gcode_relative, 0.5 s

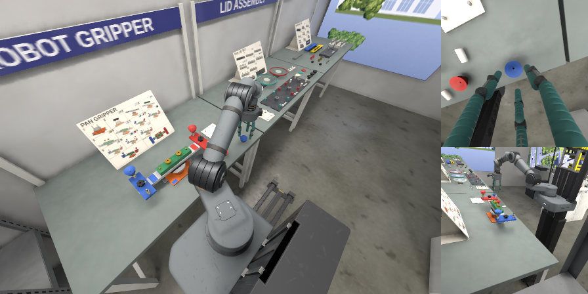R 362 -505 80, 0 0 -100, 38 -93 0, 62. Base. Camera -7 113 791, 44 -47 -77, -73 -69 0

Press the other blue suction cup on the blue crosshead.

G91 G1 X9.1 Y-0.7 Z-34.9
